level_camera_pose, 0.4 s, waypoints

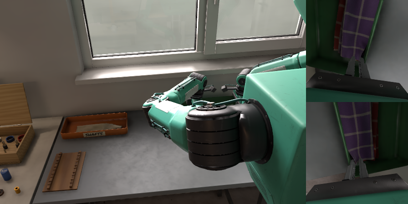R 413 765 1118, -2 99 12, -9 -12 99, 12. L 181 762 1100, -2 99 12, 9 12 -99, 12. Base. Camera 829, -2 52 85, 100 4 0
R603691530498599512491488599012 L545690525498599512509512401012 B500500500

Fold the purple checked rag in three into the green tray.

R604665524497599515491485598012 L546665520498599515509515402012
